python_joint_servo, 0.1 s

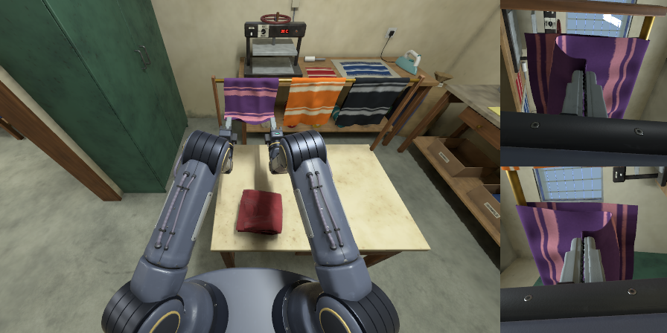R joints -23 72 -28 81 10 -71 -89, 750 -101 1084, 96 7 26, 27 0 -96, 2. L joints -27 72 -33 82 13 -69 -87, 748 93 1088, 97 -7 25, -25 -1 97, 2. Torso joints 589. Base. Head 0 50. Camera 52 0 1599, 64 0 -77, 0 -100 0
right.servo_j([-0.397, 1.250, -0.492, 1.417, 0.169, -1.238, -1.557])
right.gripper.move(0.002)
left.servo_j([-0.468, 1.262, -0.573, 1.435, 0.223, -1.208, -1.516])
left.gripper.move(0.002)
torso.move(0.589)
base.move(0.000, 0.000, 0.000)
head.move(0.000, 0.872)

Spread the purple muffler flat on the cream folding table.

right.servo_j([-0.459, 1.113, -0.504, 1.538, 0.159, -1.160, -1.569])
right.gripper.move(0.000)
left.servo_j([-0.531, 1.131, -0.591, 1.544, 0.201, -1.134, -1.523])
left.gripper.move(0.000)
head.move(0.002, 0.871)
